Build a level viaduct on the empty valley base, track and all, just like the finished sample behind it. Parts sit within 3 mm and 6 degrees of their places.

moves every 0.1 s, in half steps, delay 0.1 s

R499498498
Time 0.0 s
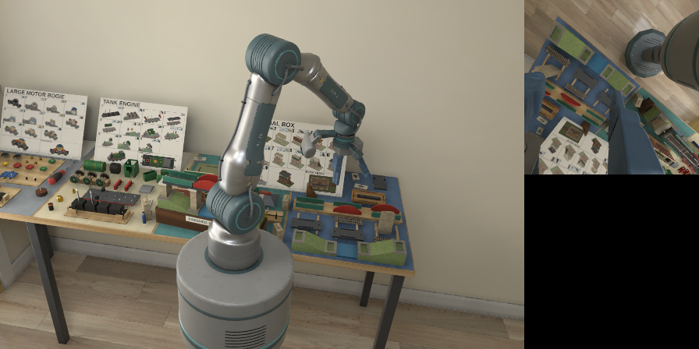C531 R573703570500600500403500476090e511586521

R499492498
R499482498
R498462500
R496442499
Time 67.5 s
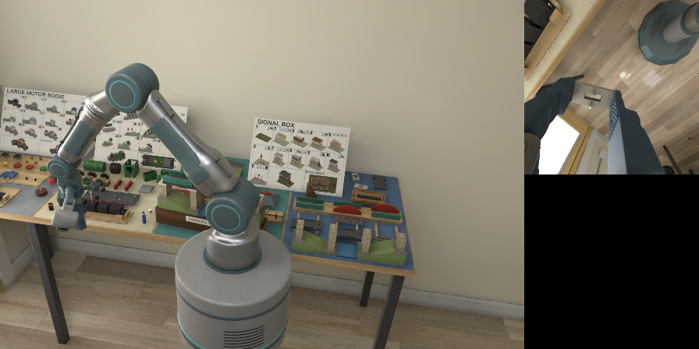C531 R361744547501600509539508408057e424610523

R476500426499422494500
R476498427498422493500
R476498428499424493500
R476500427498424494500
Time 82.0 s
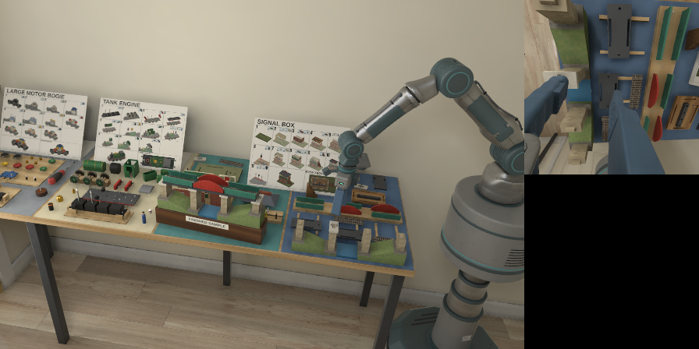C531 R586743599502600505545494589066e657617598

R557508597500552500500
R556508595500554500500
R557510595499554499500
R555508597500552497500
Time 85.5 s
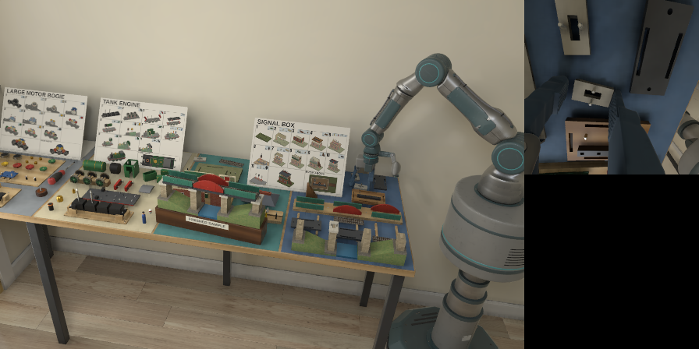C531 R631777681508600497594492466066e663629654

R502498499500500500460
R502498499500500500460
R502498499500500500460
R502496499500500500460
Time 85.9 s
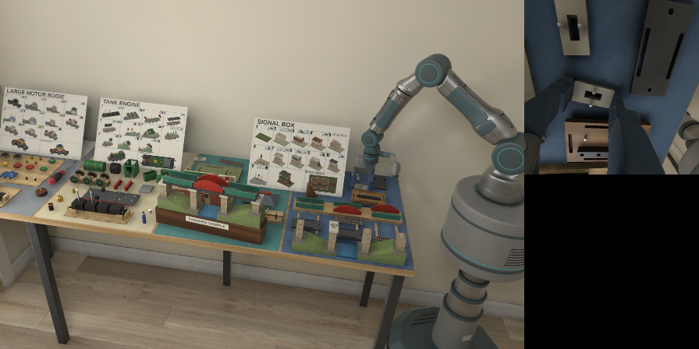C531 R631778681508600497594492466057e663630654

R502496499500500500490
R502496499500500500490
R501498497500500500490
hold
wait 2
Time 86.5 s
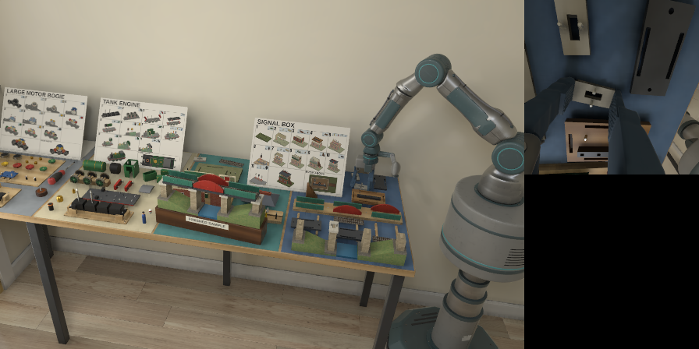C531 R631778681508600497594491466057e663630654

hold
R502486499
R503474497
R501456491502504499500
R497442477502508499500
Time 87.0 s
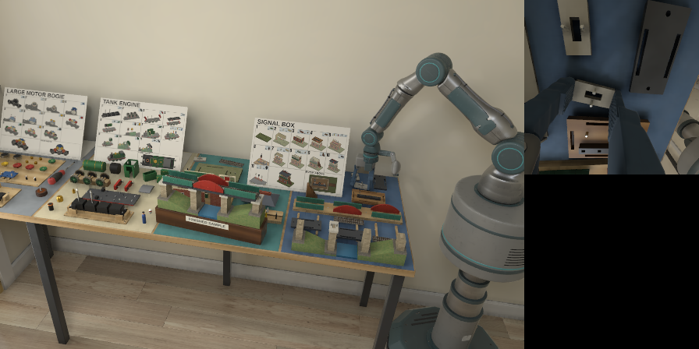C531 R631775681508600497594492466057e664628654

R491442447500516500500
R484452420501526502500
R480464401501532502500
R479472393501534502500
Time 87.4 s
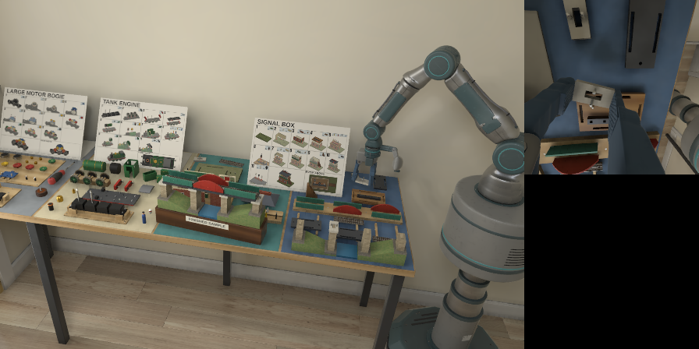C531 R629764671507600497589492455057e666619645

R480478391498536501500
R479478391498536501500
R476478392498536501500
R476478389499536501500
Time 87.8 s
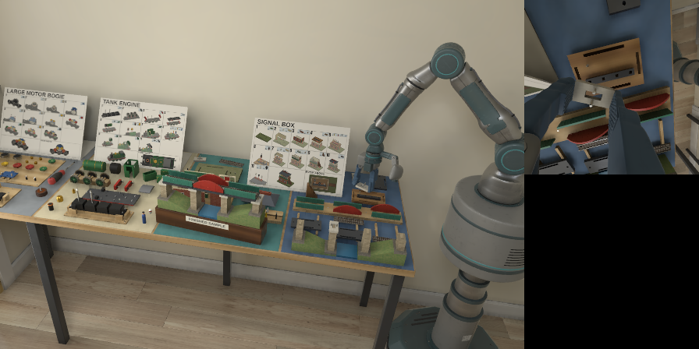C531 R624760648506600497574494433057e665613631

R476478389499536501500
R477478390499536502500
R478478390499536502500
R478478389498536503500
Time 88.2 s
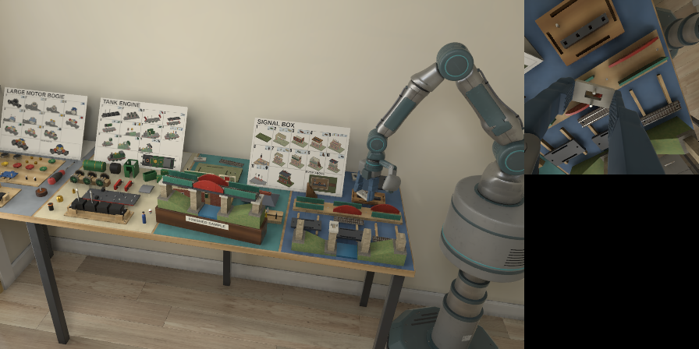C531 R618755625504600496554495416057e665610617

R478478390496538503500
R477478390497536501500
R476478390497536501500
R476478390498536501500
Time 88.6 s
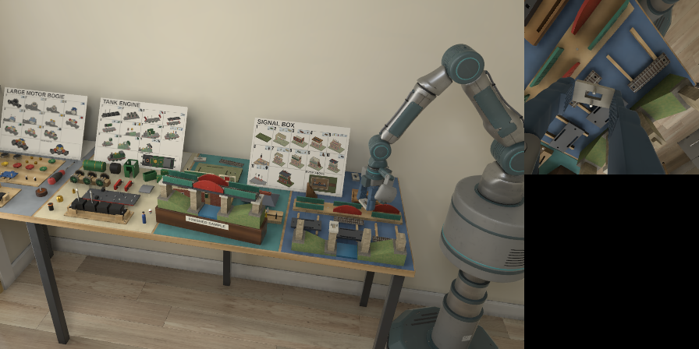C531 R613751602502600495529495404057e666608604

R475478389498536502500
R476478392498536500500
R478480400498532500500
R482484412496528502500
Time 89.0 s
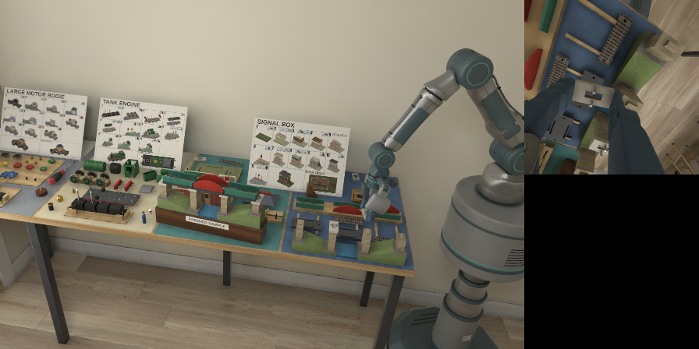C531 R608747578500600495503495400057e667608592

R486494435496522502500
R491504457498516500500
R497510478
R501510492
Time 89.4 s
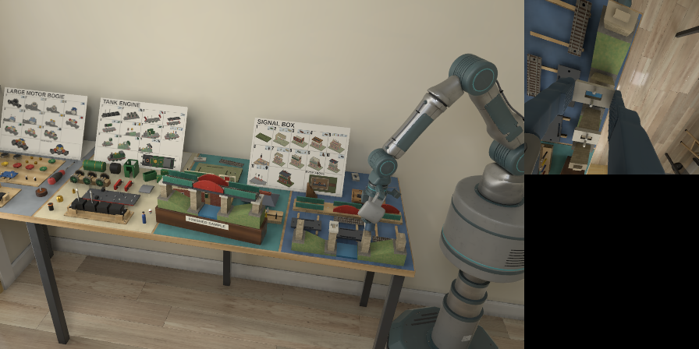C531 R604746564499600494486494401057e666610585

R502508500
R500506502
R500504502
hold
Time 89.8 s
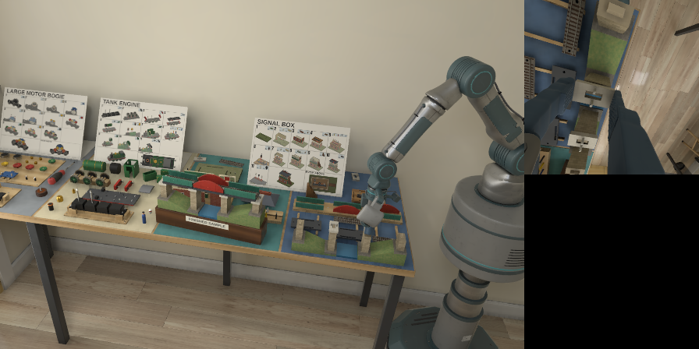C531 R604748563499600494485493401057e665612584

hold
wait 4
R502500500
R502504500498500502500
R502506498
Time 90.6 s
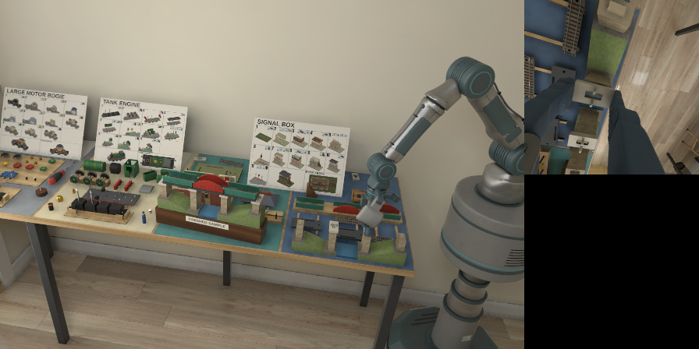C531 R604749563499600494485494401057e664612584

R504508499
R504508497
R502508500
R502508500
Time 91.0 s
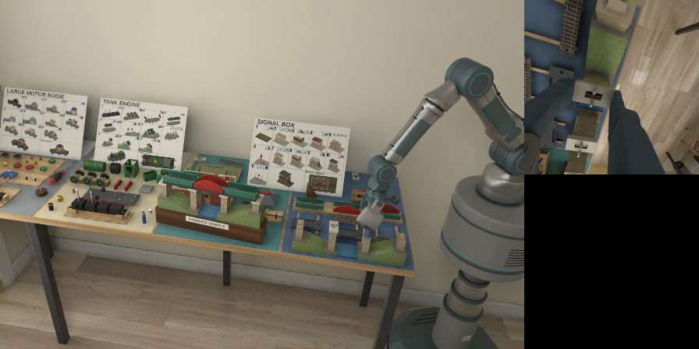C531 R604751562498600493485493401057e664613583

R502508500
R502504500
hold
hold
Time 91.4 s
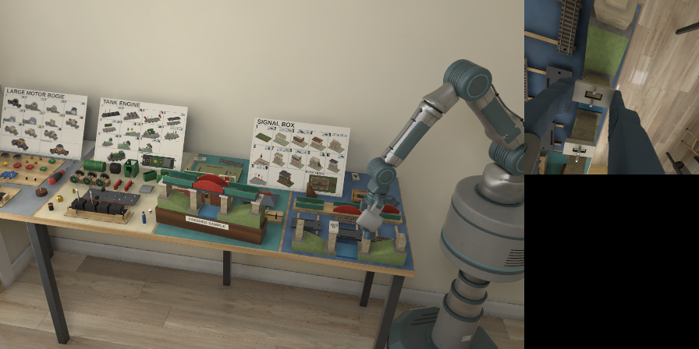C531 R604753562498600493485493401057e663614583

hold
hold
R502500502
hold
hold
R502498500
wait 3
R502498500500500500510
R502498500500500500509
hold
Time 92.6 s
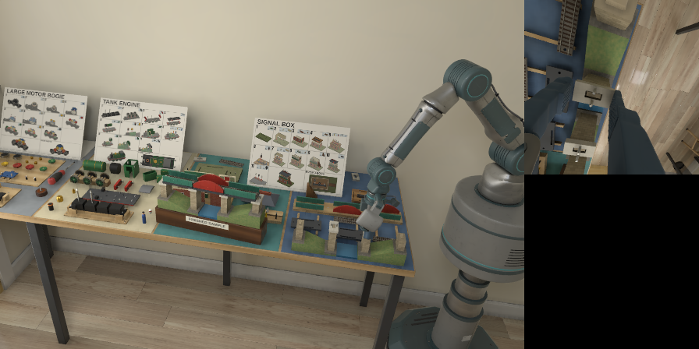C531 R604753562498600493485493401067e663614583

hold
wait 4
R502490500
R502480498
R502460500
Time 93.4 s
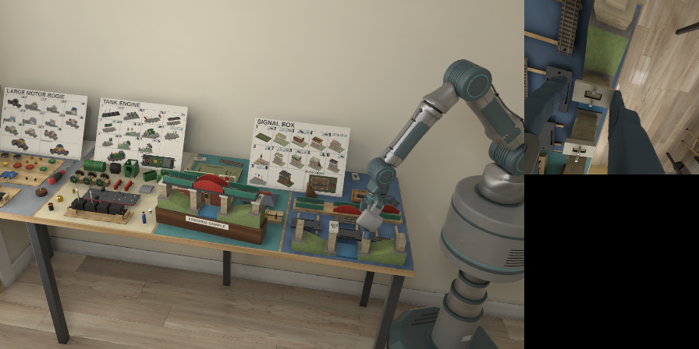C531 R604752562498600493485493401066e663614583

R501446506
R505454524
R507472546500500502500
R510494571
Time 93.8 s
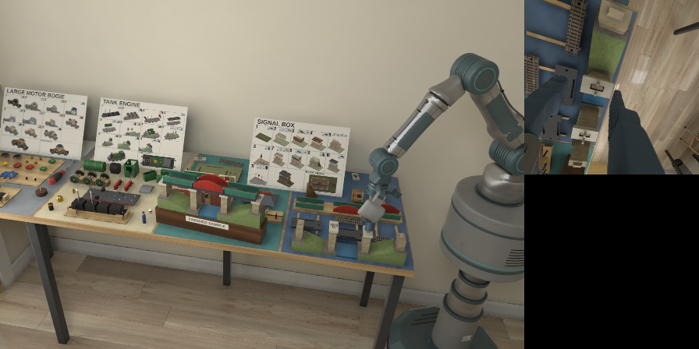C531 R604743564498600493485493401066e668609585

R512508591499498504500
R512514604
R515514607501498504500
R515516609503498504500
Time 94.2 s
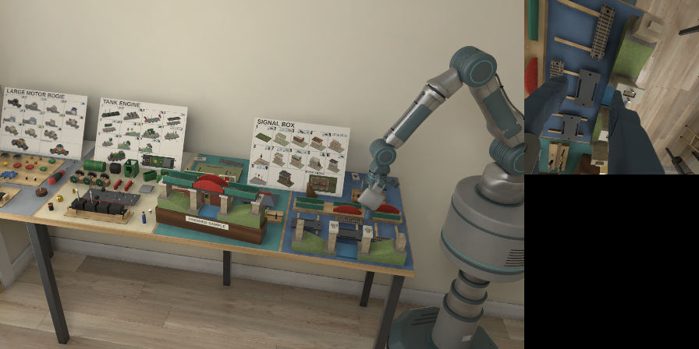C531 R606744582496600492486491401066e669606595

R514518609503498504500
R514518607503500504500
R515516607501500504500
R515516607501498504500
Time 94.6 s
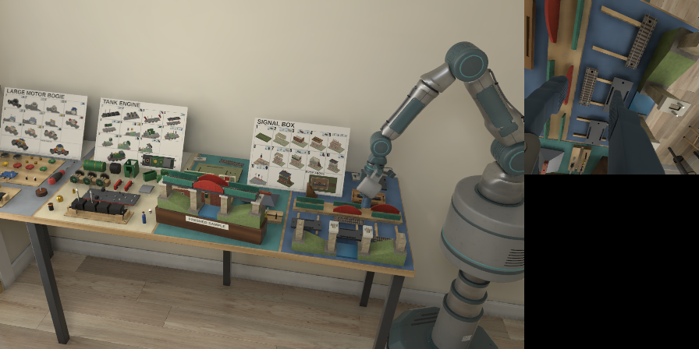C531 R609748605493599492488491401066e668606607

R514516609503498504500
R513518607503498504500
R514516607503498504500
R514516607503498504500
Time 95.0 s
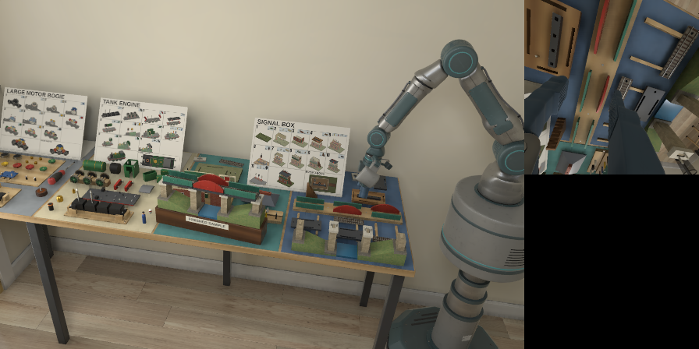C531 R612752629490599492490491401066e668608621

R513516607503500506500
R515518607503500504500
R513516607503498504500
R513516607503498504500
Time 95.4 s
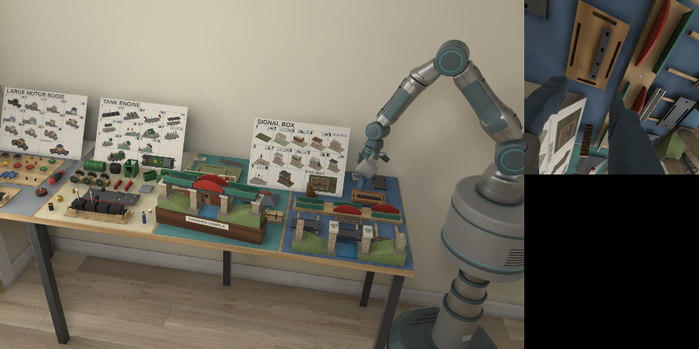C531 R614756652487599492491491401066e668612634

R514516607503500504500
R516516607503500504500
R514516605503498504500
R513514599503498504500
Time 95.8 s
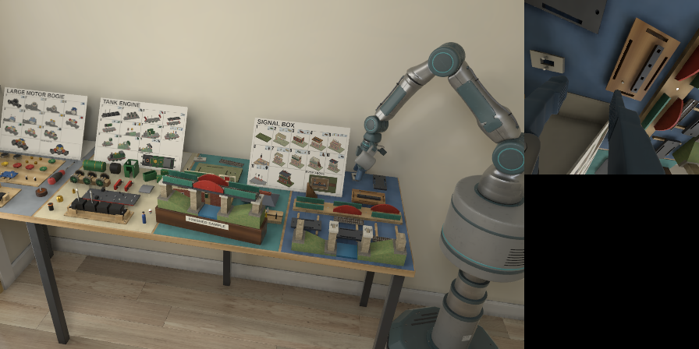C531 R617760675485599492492491401066e670618648

R511514589503500504500
R509518565503500504500
R508522541
R505520520
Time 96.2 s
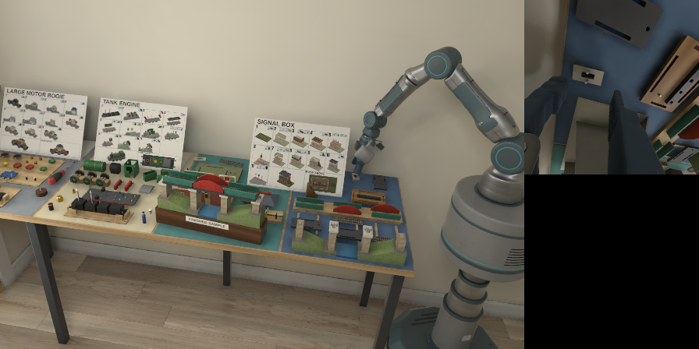C531 R619764694483598492494491401066e672624659

R503512506
R502508498
R501506496
hold
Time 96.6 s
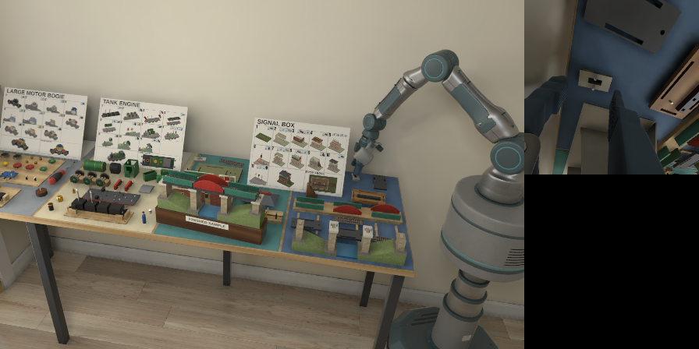C531 R620768697482598493494492401066e671628662

R502500500
R502498500
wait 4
R501496496
hold
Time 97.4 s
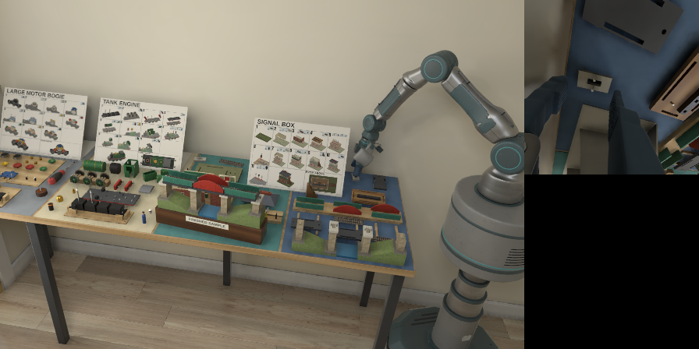C531 R620769697482598493494492401066e671628662

hold
hold
R504502497
R504510497500498500500
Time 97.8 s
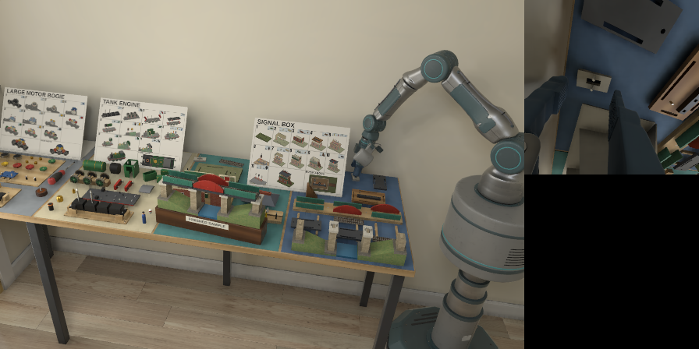C531 R619769696482598493494492401066e671628662

R504522497
R502530500
R502526502
R502516502
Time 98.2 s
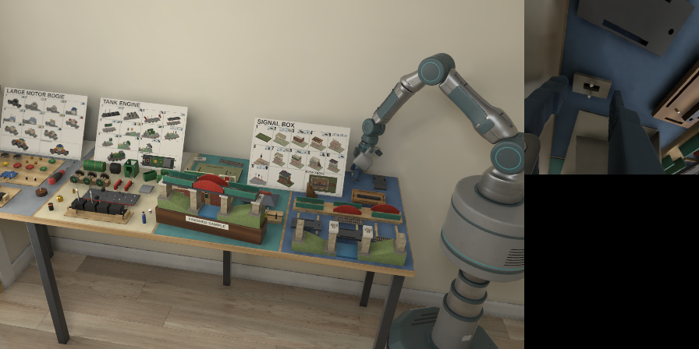C531 R620774696483598493494492400066e669631663

R504506500
hold
R502498500
R502498500500500500460
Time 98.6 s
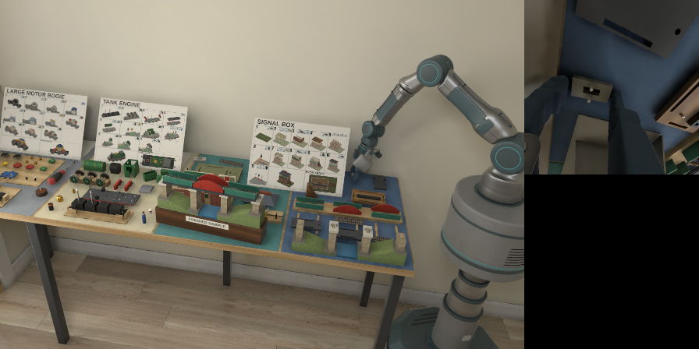C531 R620776697483598493494492400066e669633664

R502498498500500500460
R502496498500500500460
hold
R502496498500500502460
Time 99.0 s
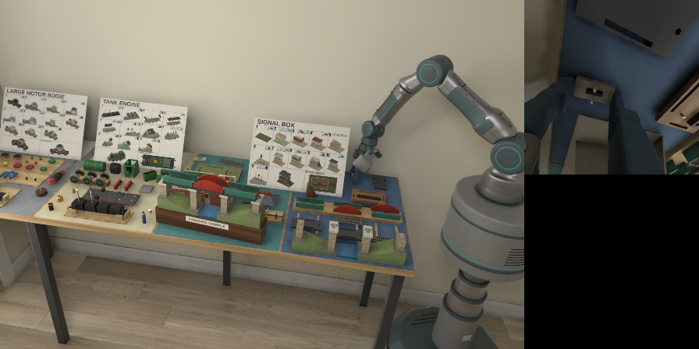C531 R620776697483598493494492400057e669633664

R502498500500500502490
R502498500500500500490
R502498498500500500490
hold
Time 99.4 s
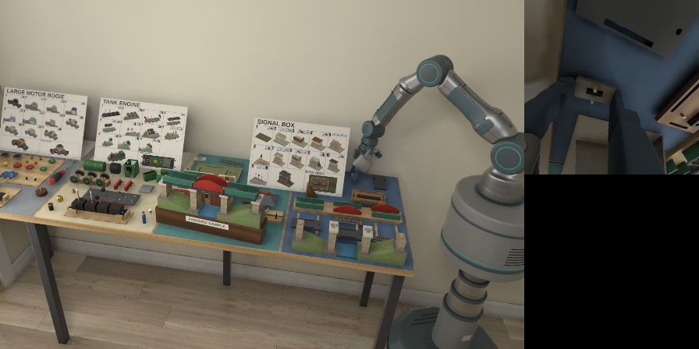C531 R620776697482598493494492400056e669633664

hold
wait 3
R502486500
R503476496500498500500
R505470477502486500500
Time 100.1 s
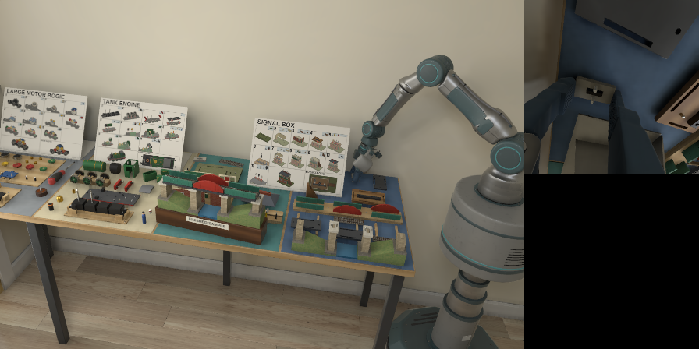C531 R620776697482598493494492400056e669633664

R509472453506470497500
R512470427510450497500
R516472408512436496500
R519472394511428495500
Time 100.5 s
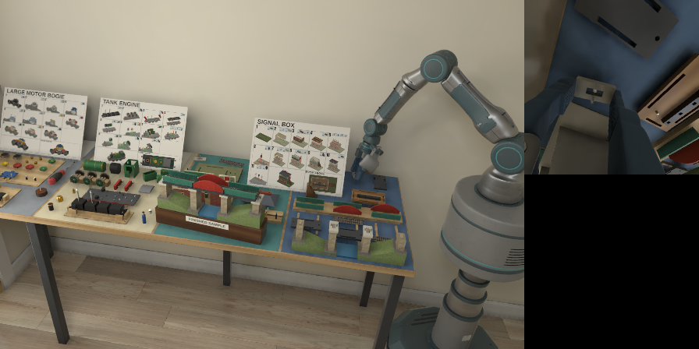C531 R621770688485599494516496401056e669626658

R518472389510424494500
R519472388509422495500
R517472388508422495500
R518472388505424494500
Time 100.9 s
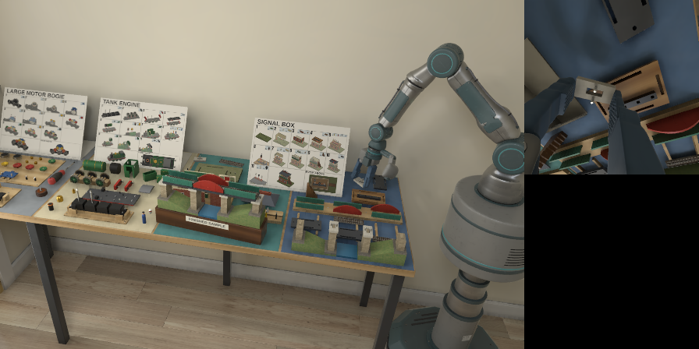C531 R624765665491599496565503424056e668616643

R518472388505424493500
R519472387505422492500
R519472386503422492500
R518472387502422491500
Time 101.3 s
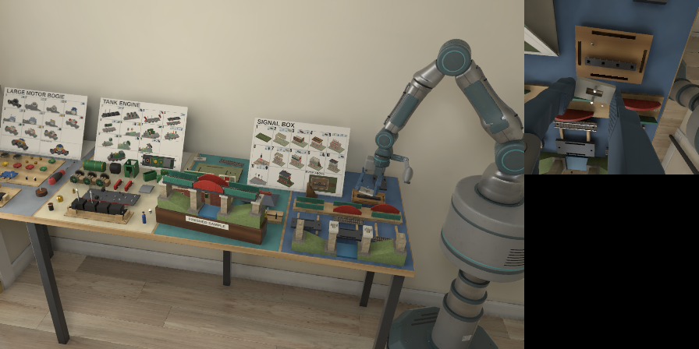C531 R627759641497600498596502473056e669609627

R519472388499424492500
R518470388498424492500
R517470387497422492500
R517472386496422491500
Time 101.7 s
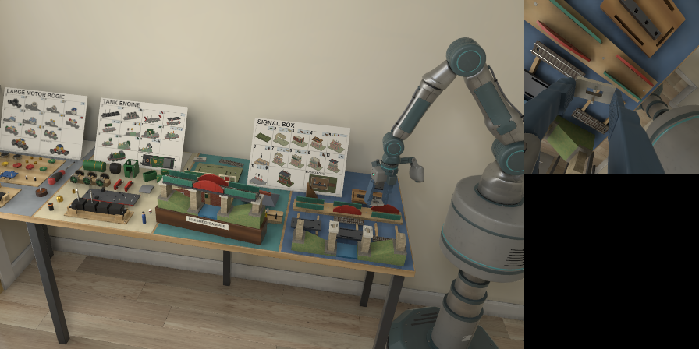C531 R631754617504600499595496529056e671604612

R519474386493424490500
R518472387492424490500
R516472389492424488500
R516474396491430490500
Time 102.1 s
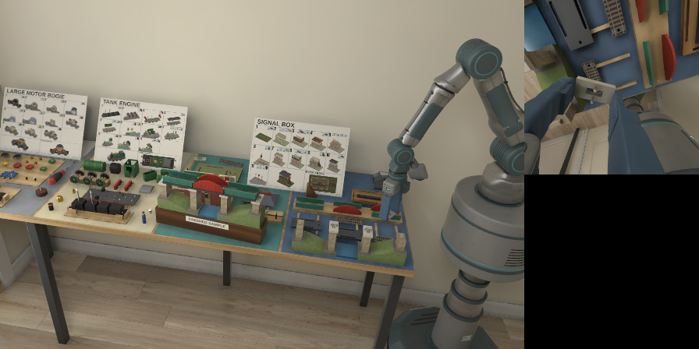C531 R634748594511599501563492577056e675601597

R513478406490438490500
R511488429492454493500
R508500452493470494500
R504508476495484497500
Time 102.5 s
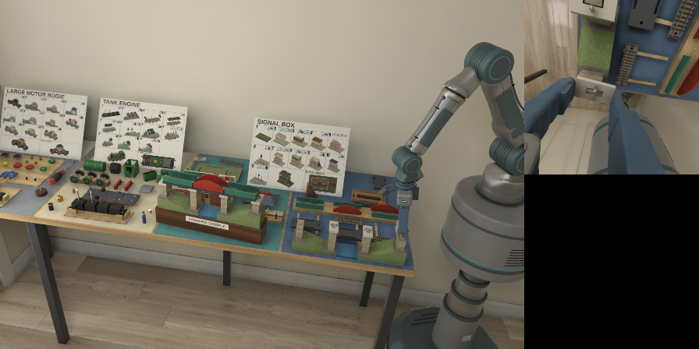C531 R637744574517599503522493597056e677601587

R500512492
R500510500
R502506502
R502502502
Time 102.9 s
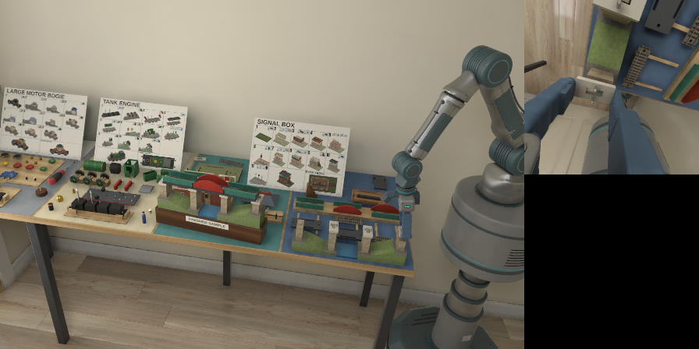C531 R637747571518598502515495599056e675603585

R502500500
R502500500
hold
hold
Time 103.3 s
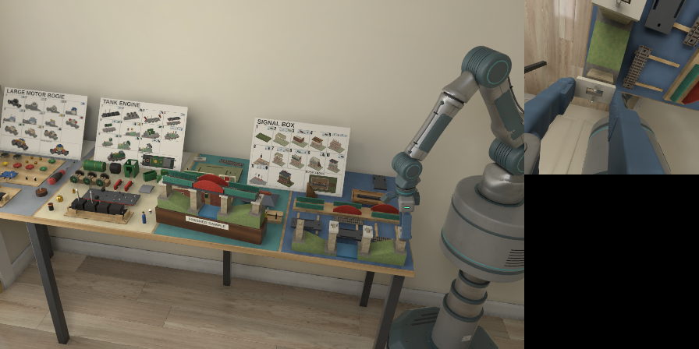C531 R637747571518598502515495599056e674603585

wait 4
R500498502
hold
hold
hold
R502500502
R502502502
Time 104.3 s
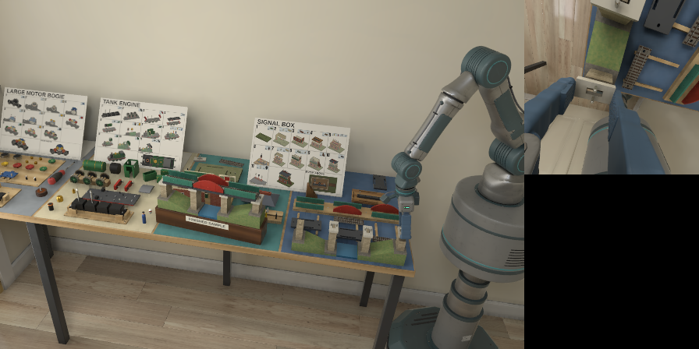C531 R637747571518598502515495599056e674603585

R502504502
R503506504
R503508504
R502508502
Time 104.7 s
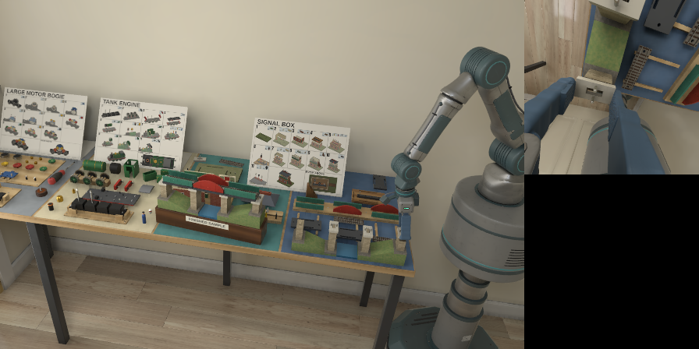C531 R637749572518598502515495599056e673604585

R502506500
R502506500
R502506502
R502506502
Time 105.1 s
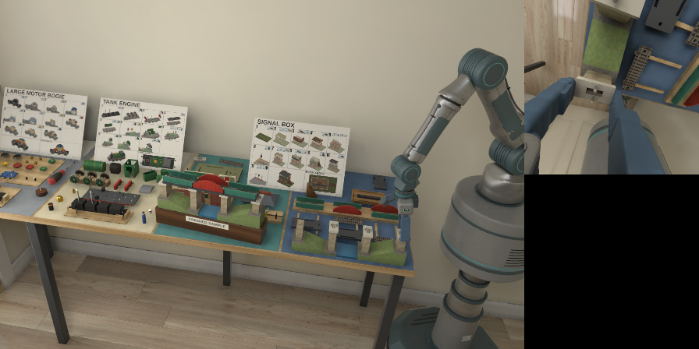C531 R637751572518598502515495599056e672605584

hold
R502500500
hold
hold
R502500500500500500510
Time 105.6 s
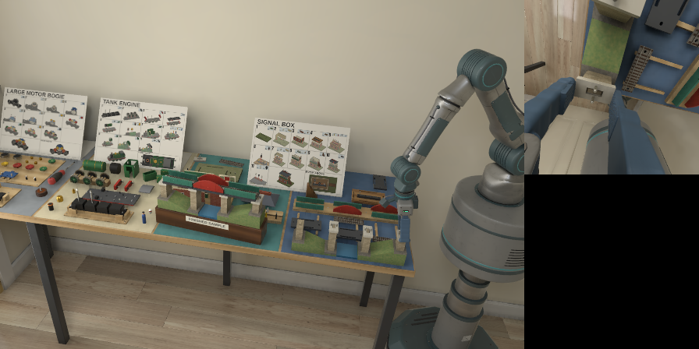C531 R637752572518598502515495599056e671606584

hold
hold
hold
hold
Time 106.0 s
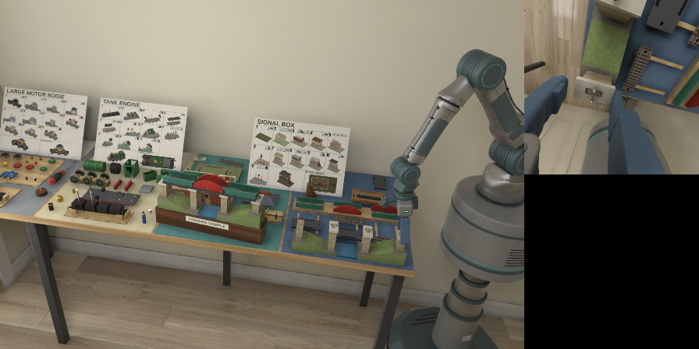C531 R637752572518598502515495599066e671606584

hold
R503490504
R503478505
R504458507
R504448511500504500500
R506460529502512502500
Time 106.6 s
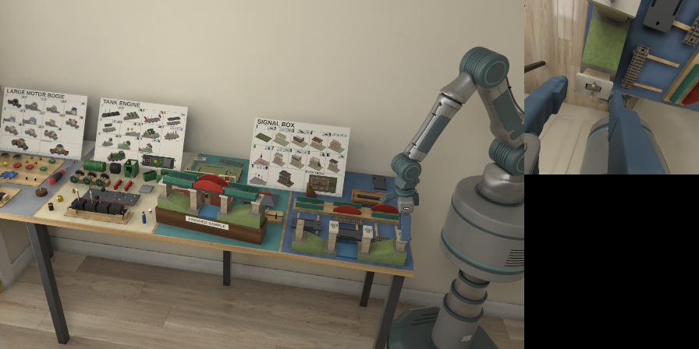C531 R638747573518598502515495599066e674603586

R509484551504520501500
R512504575504528501500
R514516592505534503500
R517520600506538504500
